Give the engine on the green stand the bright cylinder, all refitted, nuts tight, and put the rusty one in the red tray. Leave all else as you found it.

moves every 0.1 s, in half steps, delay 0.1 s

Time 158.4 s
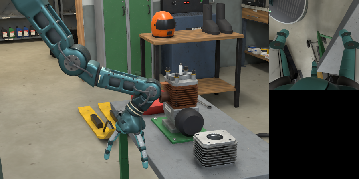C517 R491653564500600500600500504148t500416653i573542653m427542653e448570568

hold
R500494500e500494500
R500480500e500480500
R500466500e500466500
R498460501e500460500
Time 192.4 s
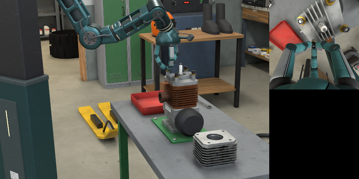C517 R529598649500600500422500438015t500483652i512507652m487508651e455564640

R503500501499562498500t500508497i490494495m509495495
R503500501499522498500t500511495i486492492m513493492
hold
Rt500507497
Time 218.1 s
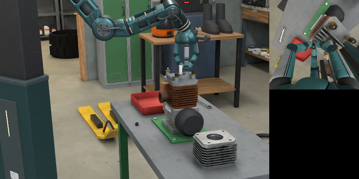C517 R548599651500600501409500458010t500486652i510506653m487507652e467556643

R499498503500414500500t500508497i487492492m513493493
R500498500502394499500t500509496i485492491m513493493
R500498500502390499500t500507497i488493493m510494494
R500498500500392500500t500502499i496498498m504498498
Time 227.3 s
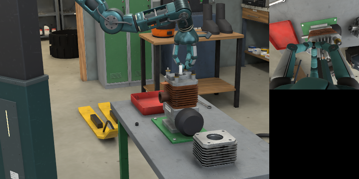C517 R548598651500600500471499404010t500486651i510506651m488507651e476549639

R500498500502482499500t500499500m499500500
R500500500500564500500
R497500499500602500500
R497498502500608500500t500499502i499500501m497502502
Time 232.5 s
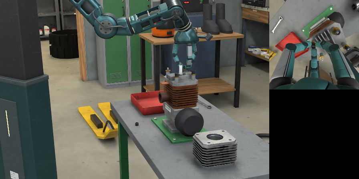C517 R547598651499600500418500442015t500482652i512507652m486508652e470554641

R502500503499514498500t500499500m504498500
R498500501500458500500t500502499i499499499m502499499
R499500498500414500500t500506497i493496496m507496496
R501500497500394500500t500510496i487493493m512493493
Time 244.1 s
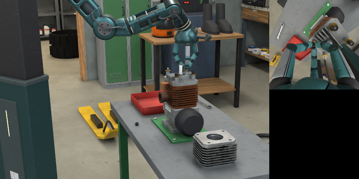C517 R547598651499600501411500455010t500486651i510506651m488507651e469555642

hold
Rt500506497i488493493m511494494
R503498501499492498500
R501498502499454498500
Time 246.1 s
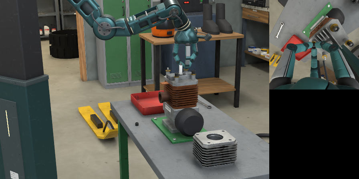C517 R547598651500600500421500439009t500487650i510506651m489506650e468556642

R500498500500392500500t500505498i491495495m508496496
R500498500500390500500t500502499i497498498m503498498
R500498500500406500500t500499500i501500500m499500500
R500500500500484500500
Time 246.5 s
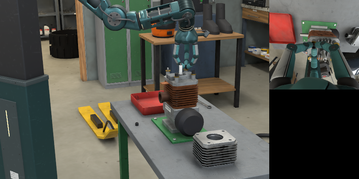C517 R548598651500600500490500400010t500486650i511506651m488507650e479546638

R500500500500564500500
R497500499500602500500
R498498501500608500500t500496502i500500501m497502502
R500500500500610500500t500500501i497498499m502499500
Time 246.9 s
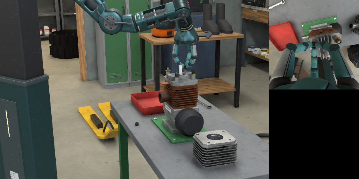C517 R548598651499600500448500415013t500484651i512507651m487507651e475550639

R501500502501602497500t500506498i491495495m508495496
R499500503501562497500t500510495i487492491m513492492
R499498503499514498500i488493493
R501498502498458501500i488493493m511494494
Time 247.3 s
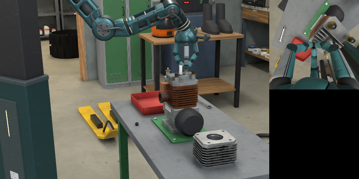C517 R547598651500600501409501458009t500487650i509505650m488507651e467556643

R501498502498414501500t500504498i491495495m509495496
R501498502500394500500t500503499i492495496m507496497
R501498502502390499500i493496497m506497497
R500498500502392499500t500501500i498499499m502499499
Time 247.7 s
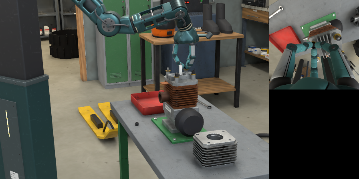C517 R548598651500600499452500412010t500486651i510506651m488507651e473552640

R498498501500406500500t500500499i500500499m500500499
R499500503501482502500t500500499i500500499
R500500500501564502500
R497500499500604500500m501500500
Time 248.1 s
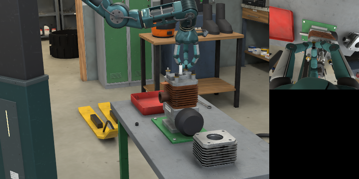C517 R548598651500600500486500401012t500485650i511506651m487508651e481544638

R497498502499610498500t500496502i502501501m498501501
R498500501499608498500t500501500i497498499m503498499
R501500502500600500500t500506498i490494495m509495496
R503500501500564500500t500509496i486492492m512493493
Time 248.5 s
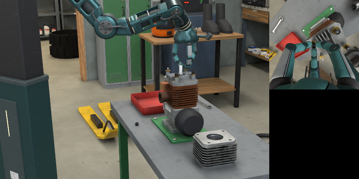C517 R547597651500600500418500442013t500484651i511507651m487507651e470554641

R501500502499516498500i488493493
R501498502499458498500
R501498502500412500500
R502500499500394500500t500505498i490494494m508495496
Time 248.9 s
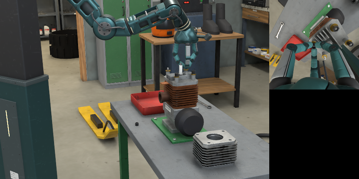C517 R547598651500600500421500439009t500486650i510506651m489507650e468555642

R500498500500392500500t500504498i492495495m507496496
R501498502500390500500t500501500i497498499m503499499
R501500502502406499500t500499500i501500500m500500499
R500498500502484499500m500500499
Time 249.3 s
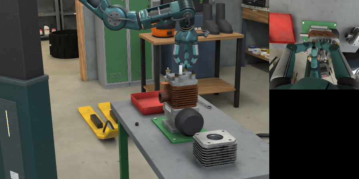C517 R548597651500600500490500400011t500486651i511506651m488507651e479546638

R500500500500566500500m501500499
R498500501498602501500
R498498501500608500500t500496502i500500502m496502503
R498500501500608500500t500498501i500500501m498501501
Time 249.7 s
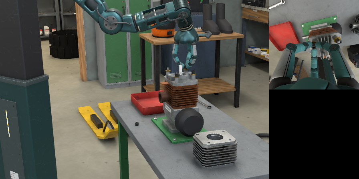C517 R548597651499600500448500415013t500484651i511507651m487507650e475550639

R499500503500600500500t500504499i494496497m505497498
R501498502499564498500t500510496i488493492m512493494
R501498502499518498500t500510495i487493491m512493493
R501498502500470500500t500508496i487492492m511493494
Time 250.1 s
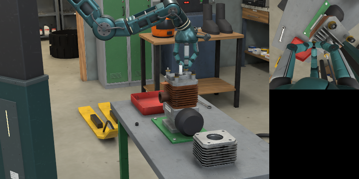C517 R548597651500600500409500458009t500487650i510506651m488507650e468556643

R500498500500434500500t500506498i488493494m510494495
R500496500500418500500
R500496500500420500500t500507497i488493493m511494494
R500496500502438499500t500508496i487493492
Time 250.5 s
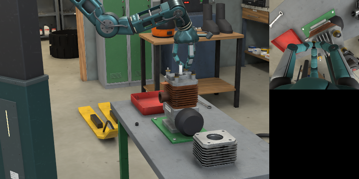C517 R548597651500600500439500421009t500487651i510506652m488507651e471553640

R500494500502456499500
R500492500500478500500
R500492500
hold
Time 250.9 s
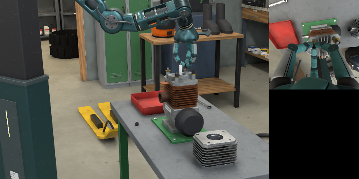C517 R548596651500600500463501407009t500487651i510506651m488507651e476549639

R500500500500500500500
hold
hold
R497486499
R492474502500498500500
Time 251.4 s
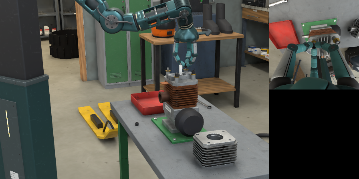C517 R548595651500600500463500407009t500487651i510506651m488507651e476549639

R472480512499494498500
R446496522497488495500
R423514527497484495500
R411528527497482495500
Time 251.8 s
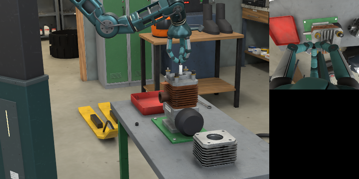C517 R540593654503600499469500405009t500487651i510506651m488507651e471553640

R407544520497484495500
R413554509498486497500
R422564497499486498500
R430572488499488498500
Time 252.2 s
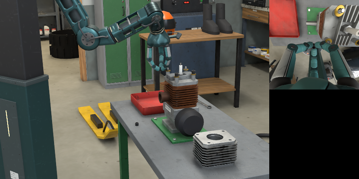C517 R520603658507600498481499402009t500487651i510506651m488507651e452565642

R437580479500488500500
R444582472500490500500
R450586467498490501500
R458588464499492503500
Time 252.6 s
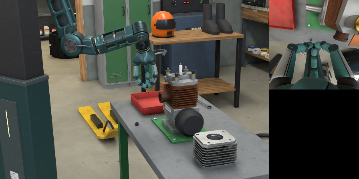C517 R507620653508600498489499401009t500487651i510506651m488507651e436571641

R464588463502494503500
R471590462502494503500
R480590458500496504500i487494492m512494493
R487588459500498507500
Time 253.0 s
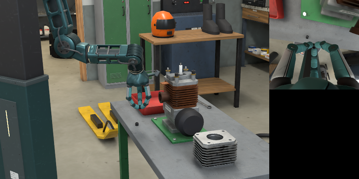C517 R499641644506600500494500400009t500487651i510506651m488507651e431572640

R497572467500498507500
R500556477501500506500
R502544487
R500532496t500506497i490495495m509496495
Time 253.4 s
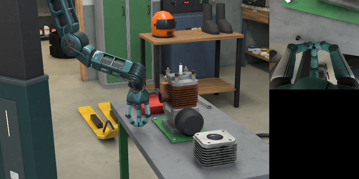C517 R498656638500600501495501400008t500487651i510506651m489507650e439570636

R498518501t500502499i497498498m503498498
Rt500499500i501500500m499500500
Rt500499500
Rt500498500i501501500m499501500
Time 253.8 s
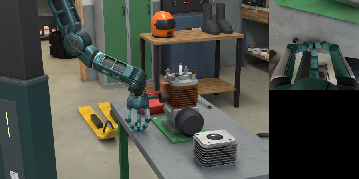C517 R498659638501600500495500400011t500486651i511506652m487507651e442569635

Rt500498500i502501500m498501500
Rt500497500i503502500m497502500
Rt500497500i505503500
Rt500497501i505503500m498501501
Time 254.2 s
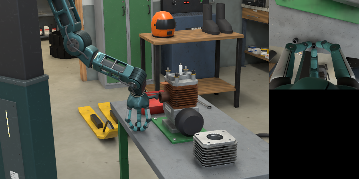C517 R498659638501600500495500400017t500483651i514508652m485509651e441569635

Rt500497501m498501501
Rm498501501
Rm498501501
hold
Rt500499500
hold
R500496500
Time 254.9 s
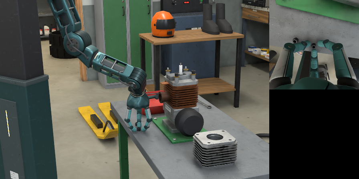C517 R498659638501600500495500400025t500479652i518510652m482510652e441569635

R500478500
R501456502499500498500
R499430505498504497500
R500410507494508494500
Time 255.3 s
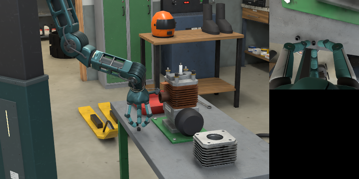C517 R499652638502600500494500400025t500479652i518510652m482510652e438570636

R505400501494510494500
R516396495498514497500t500502500i499499500m501499500
R528398488499516498500t500502499i497498499m504498498
R538400482500518500500t500501500i499500500m501499500
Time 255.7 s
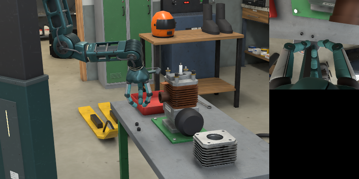C517 R501630638506600497485498401024t500480652i517510652m482510652e431572638

R548404479501522502500t500502500i497498499m504498499
R551408477502522503500t500506497i492496496m508495496
R559412477502522503500t500501500i499500500m501499500
R566418478502524503500t500498501i503502502m496502502
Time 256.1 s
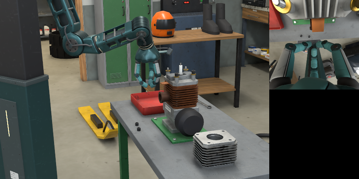C517 R511609633504600497470498405012t500484650i512507650m489507650e440569636

R575426477501526502500
R580436479501526502500
R590448487501526502500
R599464495503528501500
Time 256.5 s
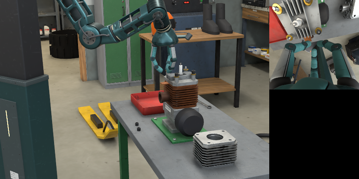C517 R528593628501600498452498412021t500481652i516509652m484509652e457562631

R600486509503528501500
R594506522502526499500
R571522526502522499500
R544530520502516499500
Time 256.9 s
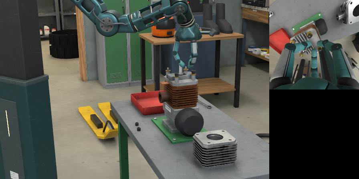C517 R549591631499600500435499424022t500481652i516509652m483510652e474550630

R520534511501508497500
R505532504
R498520501
hold
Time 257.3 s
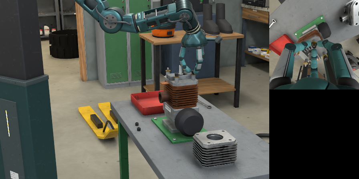C517 R553598633500600500431500428022t500481652i516509652m483510652e476548632

R500502500
hold
Rt500502500i498499500m502499500
Rt500504500i496498500m504497500
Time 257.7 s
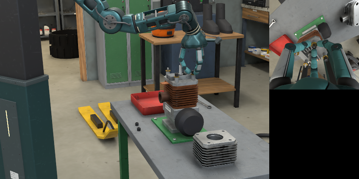C517 R553599633500600500431500428022t500481652i516509652m483510653e476548632

hold
Rt500504500i496498500m505497500
Rt500504500i496498500m505497500
Rt500504500i496498500m501500499
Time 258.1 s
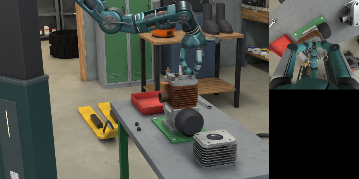C517 R553599633500600500431500428012t500486652i512507652m488507653e476548632

Rt500500499i499499500m502499499
Rt500504498i494496496m508495496
Rt500508496i489494493m513492493
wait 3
R502500499500496500500
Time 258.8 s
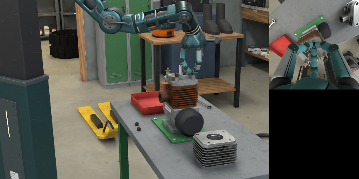C517 R553599633500600500431500428008t500487652i510506652m489506653e476548632

R502500499500478500500
R500498500500460500500
R500498500500450500500t500508496i489494494m513492493
R502500499500448500500t500505497i493496496m509495495
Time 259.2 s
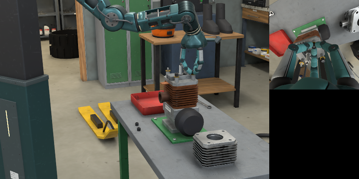C517 R553599633500600500448500415008t500487652i510506652m489506653e478546631

R500498500500448500500t500502499i498499499m503498499
R500498500500458500500t500499500i501500500m499500500
R502500499500516500500t500499500i501501500
R502500499500578500500t500498500i501501500m499501500
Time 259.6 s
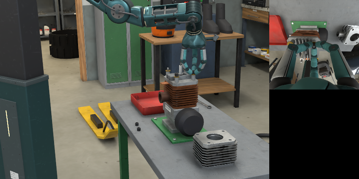C517 R553598633500600500475500403011t500486652i511507652m487507653e484538629

R498500501500604500500t500498500i502501500m499501499
R497500502500608500500i498499500m502499499
R499500503500608500500i496498500m502499499
R502500503500600500500
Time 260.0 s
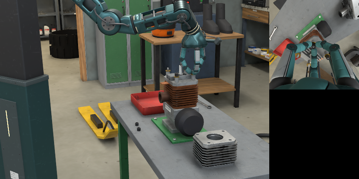C517 R553598633499600500415499448014t500484652i512507652m486508653e475549633

R501500502499562498500i499500499m502499499
R501502502499516498500t500504498i494497496m507496496
R499502503500458500500t500509496i488493493m513493493
R498500501501414502500t500511495i485491491m516491491
